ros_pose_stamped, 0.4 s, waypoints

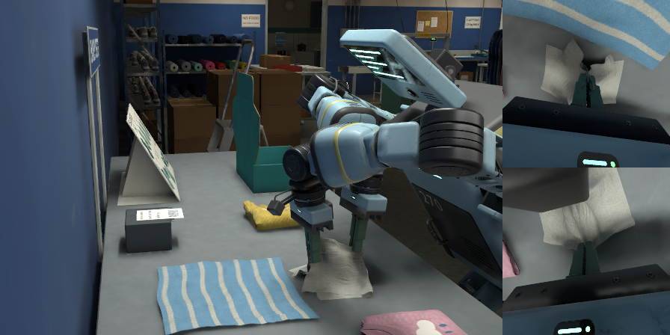R 395 119 73, 11 1 -99, 11 -99 0, 2. L 492 128 61, -12 0 -99, 11 -99 -2, 3. Base. Camera 853 1127 515, -21 -95 -24, -98 22 0
right_pose: {position: {x: 0.3948, y: 0.1189, z: 0.0729}, orientation: {x: -0.997, y: -0.053, z: -0.057, w: 0.004}}
right_gripper: {position: 0.0020}
left_pose: {position: {x: 0.4917, y: 0.1276, z: 0.0605}, orientation: {x: -0.997, y: -0.053, z: 0.060, w: 0.005}}
left_gripper: {position: 0.0032}
base: {forward: 0.0000, left: 0.0000, turn_left: 0.000}

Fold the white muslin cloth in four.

right_pose: {position: {x: 0.3954, y: 0.1222, z: 0.1109}, orientation: {x: -0.997, y: -0.053, z: -0.054, w: 0.016}}
right_gripper: {position: 0.0048}
left_pose: {position: {x: 0.4909, y: 0.1331, z: 0.0961}, orientation: {x: -0.997, y: -0.050, z: 0.061, w: 0.012}}
left_gripper: {position: 0.0025}
base: {forward: -0.0001, left: 0.0002, turn_left: 0.000}
